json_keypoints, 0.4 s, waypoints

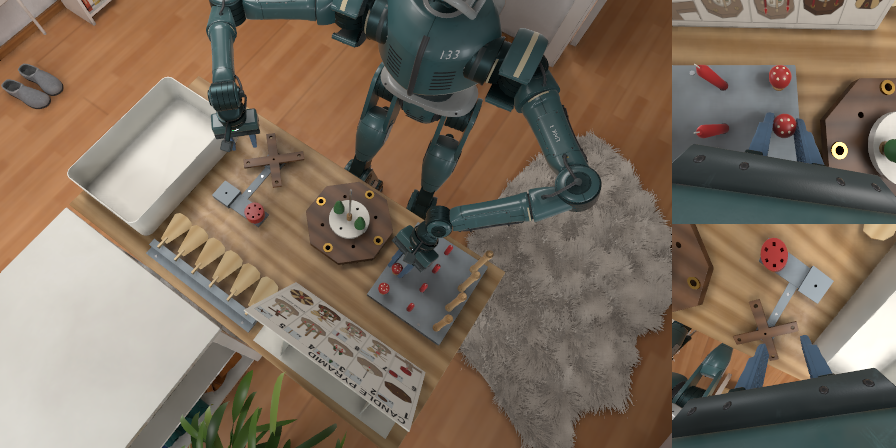R 445 -343 1009, -1 0 -100, 59 -81 -1, 46. L 526 166 877, 46 -20 -87, -39 -92 0, 28. Base. Camera 889 176 2078, -31 -17 -94, -47 89 -1
{"right": {"points": [446.2, -343.3, 1129.4, 426.2, -316.5, 1009.6, 464.8, -369.4, 1009.2]}, "left": {"points": [471.2, 189.1, 980.7, 516.5, 143.4, 876.5, 535.5, 187.9, 876.5]}, "base": [0.0, 0.0, 0.000]}

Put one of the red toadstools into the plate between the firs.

{"right": {"points": [446.1, -343.6, 1129.3, 426.1, -316.8, 1009.5, 464.7, -369.7, 1009.1]}, "left": {"points": [441.3, 158.5, 1009.3, 492.9, 127.0, 905.2, 500.5, 146.1, 905.2]}, "base": [-0.1, 0.2, 0.000]}
